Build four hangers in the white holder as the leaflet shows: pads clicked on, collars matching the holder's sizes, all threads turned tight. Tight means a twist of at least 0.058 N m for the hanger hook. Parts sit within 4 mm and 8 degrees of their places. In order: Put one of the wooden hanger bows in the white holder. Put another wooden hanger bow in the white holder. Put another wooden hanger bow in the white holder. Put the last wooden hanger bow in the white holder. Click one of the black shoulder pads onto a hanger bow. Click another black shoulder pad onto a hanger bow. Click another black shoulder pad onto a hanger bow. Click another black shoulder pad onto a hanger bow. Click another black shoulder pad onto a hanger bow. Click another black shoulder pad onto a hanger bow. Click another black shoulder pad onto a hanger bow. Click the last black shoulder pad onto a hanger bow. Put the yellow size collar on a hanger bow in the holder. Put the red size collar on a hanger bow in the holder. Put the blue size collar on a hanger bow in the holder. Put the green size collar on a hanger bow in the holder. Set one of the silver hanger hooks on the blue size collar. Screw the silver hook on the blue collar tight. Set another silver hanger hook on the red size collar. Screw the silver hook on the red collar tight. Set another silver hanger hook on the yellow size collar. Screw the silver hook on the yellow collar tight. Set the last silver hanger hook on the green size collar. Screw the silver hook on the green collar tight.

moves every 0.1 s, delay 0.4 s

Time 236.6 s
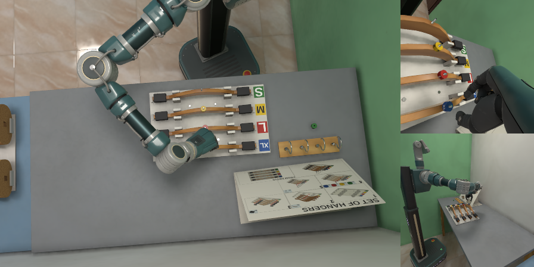C582 R501798282521596484564499577015t515526624i516568625m506544574r490541566l478539559e425737328

B478551453
B476557447
B475560445
B476560445
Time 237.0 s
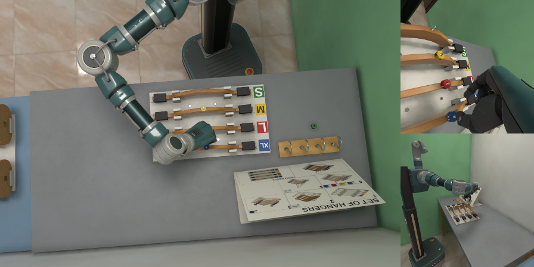C582 R499798290520596483568498573015t515526624i516568625m506544574r490541566l478539559e426737337

B477558447
B478552452
B481544459
B485534468
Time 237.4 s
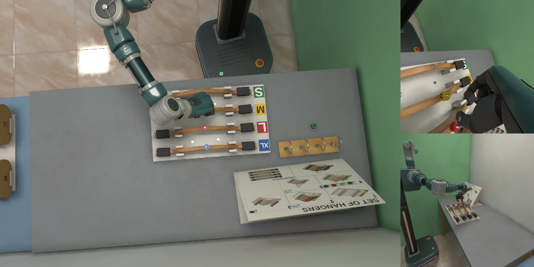C582 R498798314518596480578499562015t515526624i516568625m506544574r490541566l478539559e432737370

R499500500 B491522479
B496509491
hold
hold
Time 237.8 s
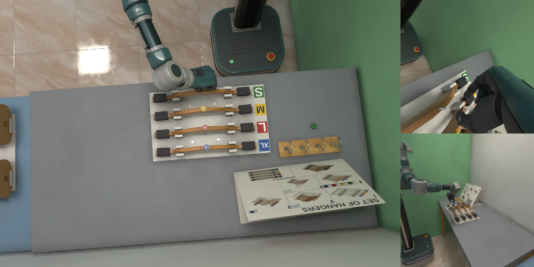C582 R500797335515596477586499551015t515526624i516568625m506544574r490541566l478539559e443737401

hold
hold
hold
hold
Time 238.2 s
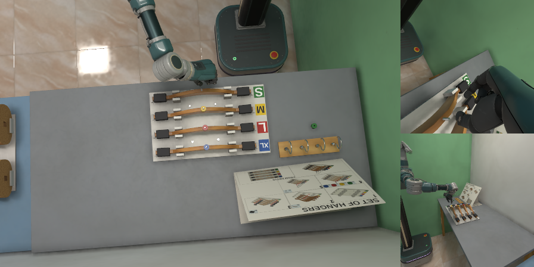C582 R500798338514596477587499549015t515526624i516568625m506544574r490541566l478539559e447737409

hold
hold
R507501499500503500500t500496500i500503500
R516502497501506501500
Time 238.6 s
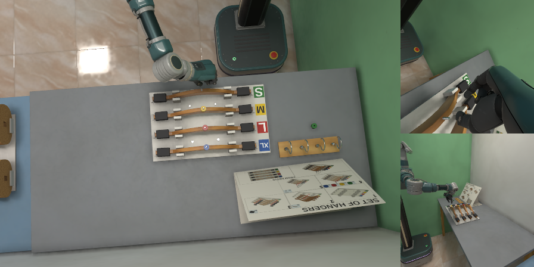C582 R501798338514596477587499549015t515526624i516568625m506544574r490541566l478539559e446737409

R528505493502510501500
R538507489502515501500i499501500
R545509487503518501500
R547509487503519501500
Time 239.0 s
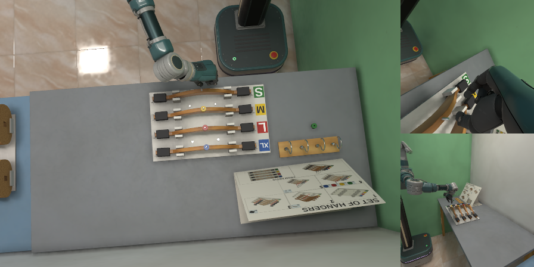C582 R502798338513596477589499546017t515525624i516569625m506544574r490541566l478539559e446737409

R548509487503519501500
R548509487503519501500e514509475
R548509486503520500500e516507473
R547509486503520500500
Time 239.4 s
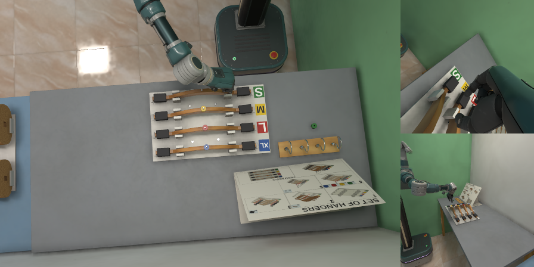C582 R518801333507598479596499526020t515523624i515571625m506544574r490541566l478539559e449740403

R547509486503520500500
R548509486503519500500
R548509486503519499500
R547509486503520499500
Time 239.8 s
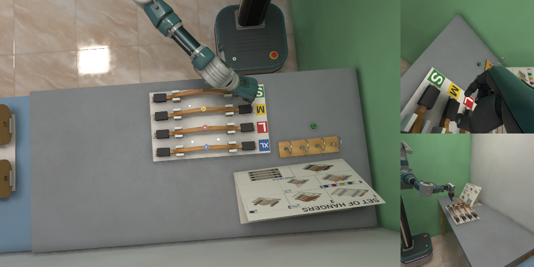C582 R537805328500599483600499499020t515522624i515571625m506544574r490541566l478539559e455744392

R546510486503520499500
R547510487503520499500
R547510487503520498500
R547509486502520498500
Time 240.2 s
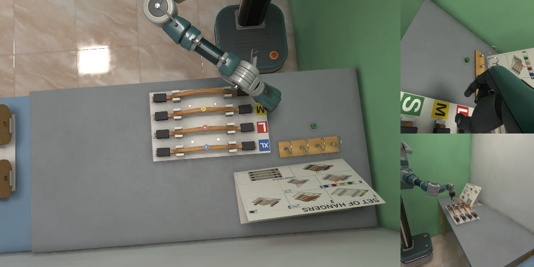C582 R557809322497599488596500472020t515522624i515571625m506544574r490541566l478539559e466749379

R547509486502520498500e543514480
R546510486502519498500
R545510487502519498500
R542512488502518498500
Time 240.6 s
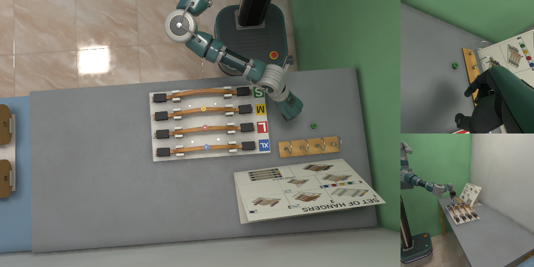C582 R576814316496600494584500446020t515522624i515571625m506544574r490541566l478539559e481755369

R533515491501514498500
R522518494501510498500
R511516498500505499500
R504511500
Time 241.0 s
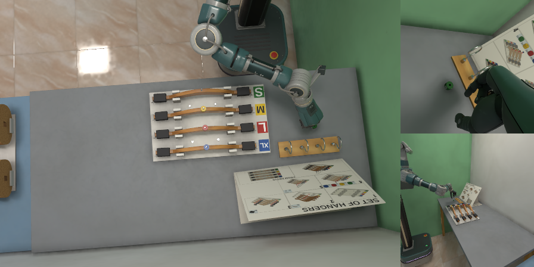C582 R596818311498600499567500426020t515522624i515571625m506544574r490541566l478539559e501761361

R501507501
hold
hold
hold
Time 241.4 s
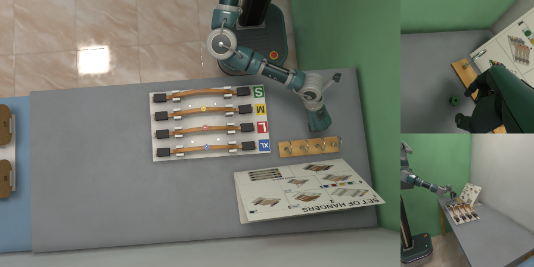C582 R604825309500600500557500418020t515522624i515571625m506544574r490541566l478539559e513767361

R502502499
R504506497
R507512495
R508516495
R506516497
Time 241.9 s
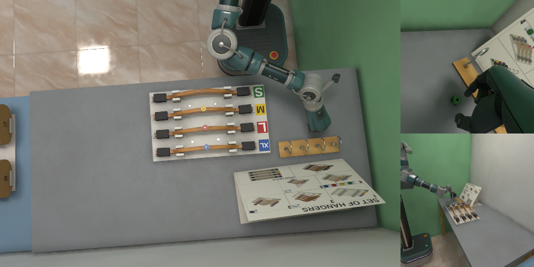C582 R604826308500600500557500418020t515522624i515571625m506544574r490541566l478539559e513767361

R503514499
R501510500
R501507500
Ri500501500
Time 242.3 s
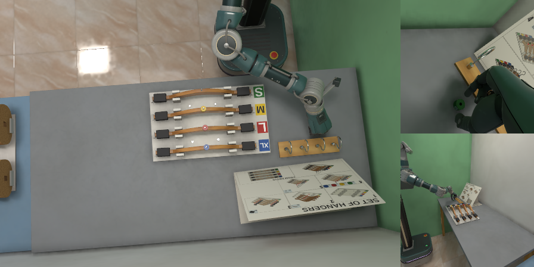C582 R607831306500600500558500418020t515522624i515571625m506544574r490541566l478539559e517769361

hold
Rt500500501
Ri500503501
Rt500502501i500500501
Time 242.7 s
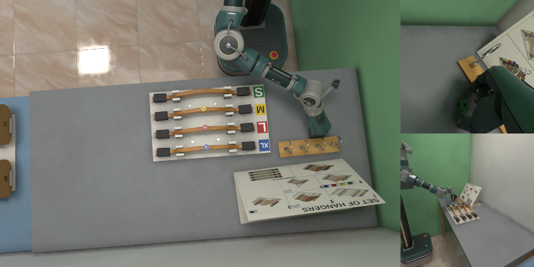C582 R607834306500600499558499418020t515522624i515570625m506544574r490541566l478539559e519771362

R499502502t500507500i500493500
R499500502t500513500i500488500e499497499
Rt500506499i500494499e499497498
Rt500509498i501490498m500500497r500500498l500501498
Rt501512496i502488496r500500497l501500497
Rl501501497
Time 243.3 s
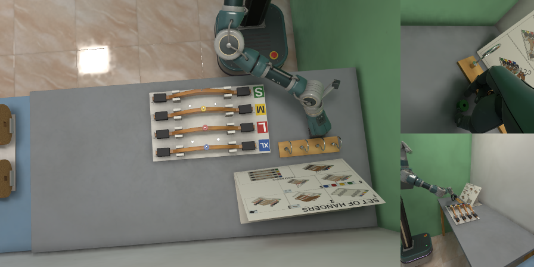C582 R607834306500600500558500418019t515523625i515570626m506544574r490541566l478539559e519771362

Rm500500497r500500497l501501498
Rm500500497r500500497l501501498
Rm500500497l500500498
Rm500500497r500500497l500500498
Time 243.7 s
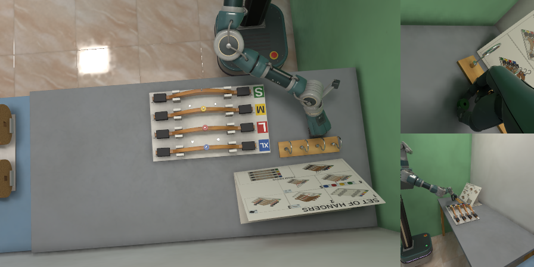C582 R607834306500600500558500418006t515532624i516561625m506544572r490541564l478539558e518770361

R501499501
R501495501m500500497r500501497l500501498
R501489501
R500477501m500500497l500501498
R497468503500501500500m500500497r499501498
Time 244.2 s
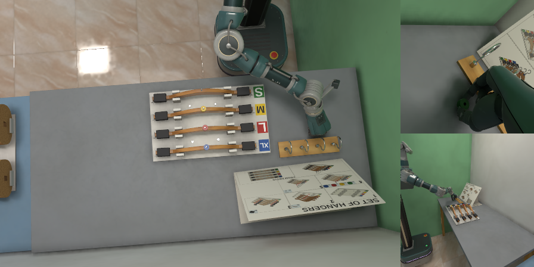C582 R607834306500600500558500418005t515532624i516561625m506544568r490540560l479540554e518770361

R487465505500502500500
R476469508500503500500
R463478511500505500500e463490505
R455485514500507500500e457491510
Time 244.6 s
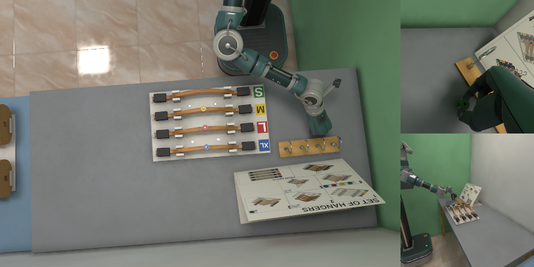C582 R607830306500600500557500418005t515532624i516561625m506545565r490541557l478541552e517768361

R450489515501507501500
R449490516501507501500
R449490515500507500500
R450490515500507500500
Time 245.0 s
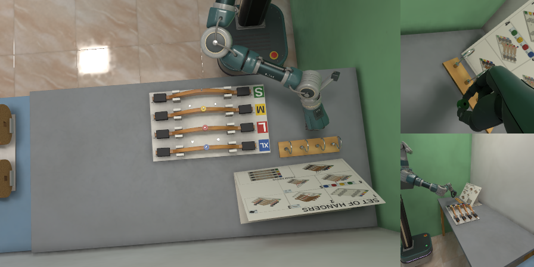C582 R597817308500600500554499416005t515532624i516561625m506545563r490542556l478541551e506764361

R450490516501507500500
R450490516501507501500e459485526
R449490515500507501500e460483528
R449489515500507500500e463483531
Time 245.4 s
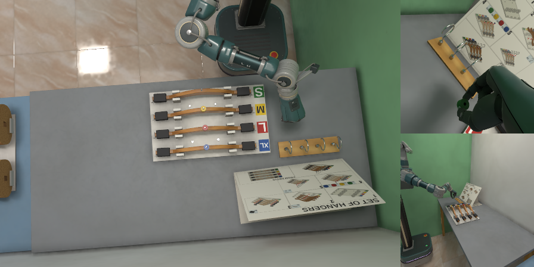C582 R575813314500600500544500410005t515532624i516561625m506544563r490542556l478541551e487761368

R449489515500507500500e464483535
R449489516500507500500e467480537
R450490516500507501500
R450489515500507500500
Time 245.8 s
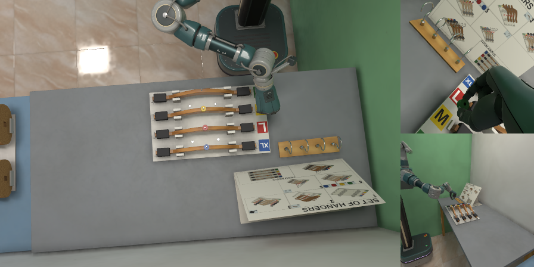C582 R554809319500600500535500406005t515532624i516561625m506544563r490542556l478541551e470756379

R449490515501507500500
R449490515501507500500
R450489516500507500500
R452490515500507501500
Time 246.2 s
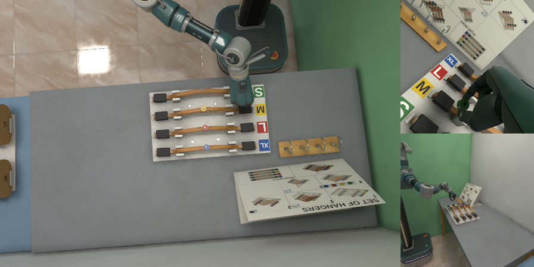C582 R532804325500600499525499403005t515532624i516561625m506544563r490542556l478541551e455748394

R460495513500506501500
R470501509500504500500
R482505505500502500500
R492506503
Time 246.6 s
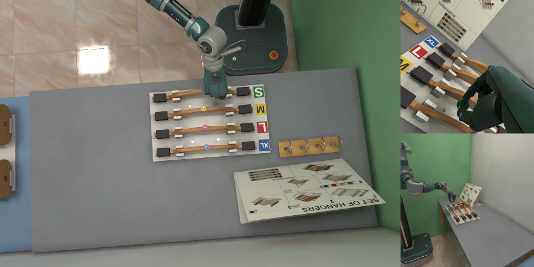C582 R510800331500600500515500401005t515532624i516561625m506544563r490542556l478541551e446738411

R499504502
hold
hold
R502500500
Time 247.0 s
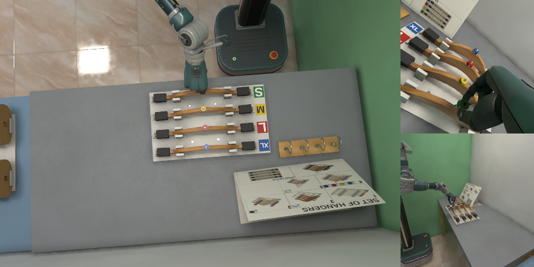C582 R497800334500600500509500400005t515532624i516561625m506544563r490542556l478541551e443732421

R503501499
R504502498
R505503498
R504505499
R503507501
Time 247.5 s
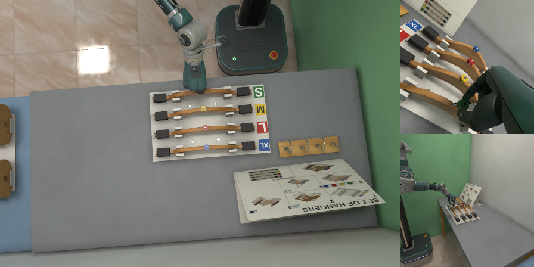C582 R496801334500600500509500400005t515532624i516561625m506544563r490542556l478541551e443732422

R501506501t502511497m500501500r500501500
R501505501
R501504501
hold
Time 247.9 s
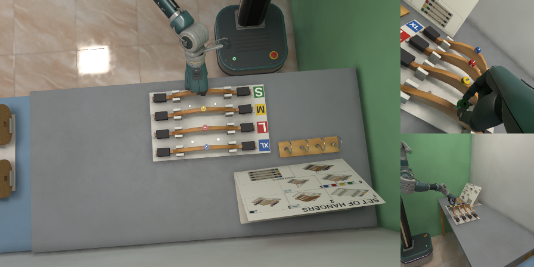C582 R498803333500600500509500400005t515532624i516561625m506544563r490542556l478541551e443733420

R501501501
hold
hold
hold
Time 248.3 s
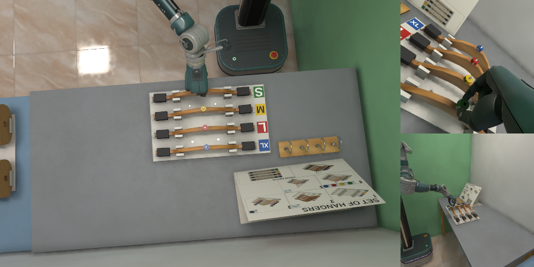C582 R498805333500600500509500400006t516533624i516561625m506545563r490543556l478541551e443734419

R501501501
R501503501
R501506501
R501507501
R501507501
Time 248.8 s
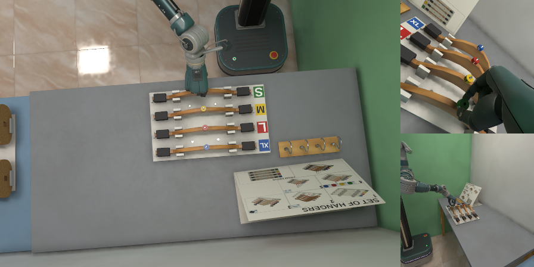C582 R498806333500600500509500400006t516533624i516561625m506545563r490543556l478541551e443734419

R501505501
hold
hold
hold
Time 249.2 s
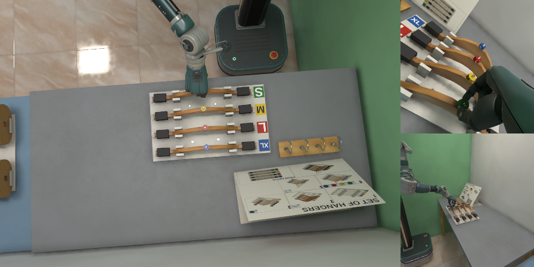C582 R498808333500600500509500400006t516533624i516561625m506545563r490543556l478541551e444735419

Rt501505499i501495499
Rt499500500i500499500
Rt500499500i500501500
Rt500498500i500502500
Rt500498500i500502500
Rt500497500i500503500
Rt500497500m500500501r500500501l500500501
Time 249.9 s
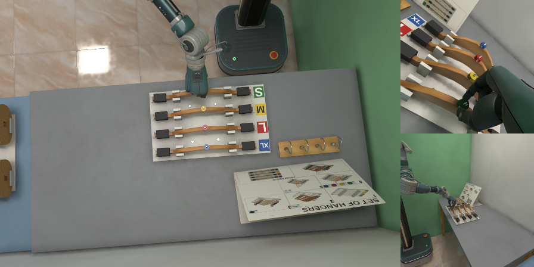C582 R498809333500600500509500400008t516531624i516562625m506545563r490543556l478541551e444735418

Rt500497500i500503500m500498504r500499502
Rm500497506r500498506l501498505
Ri499502500m500500505r500499504l500499504
Rm500500503
Rm500500502r500500502l500500502
R501498501m500500502
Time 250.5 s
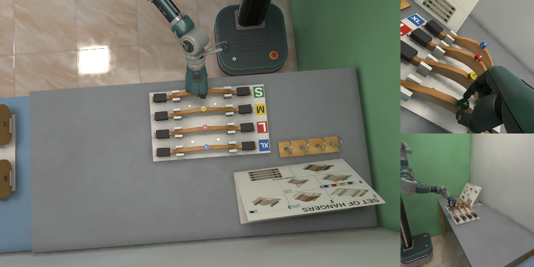C582 R498809333500600500509500400013t516527624i516566625m506545564r490542557l478542552e444735418

R501495501m500500502r500500502
R501491501m500500502r500500502l500500502
R501489501m500500502r500500502
R501489501m500500502r500500502
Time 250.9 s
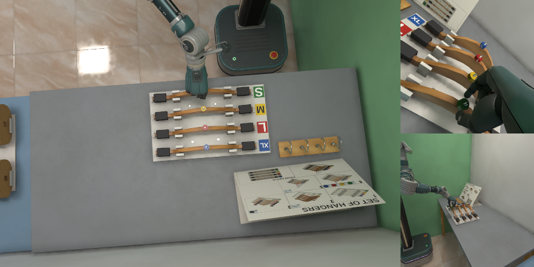C582 R498809333500600500509500400014t515527624i515568625m506543570r490541562l478540557e444735418

R502490501m500500502l501499501
R501493501m500500502r500499501
R501497501m500501502
hold
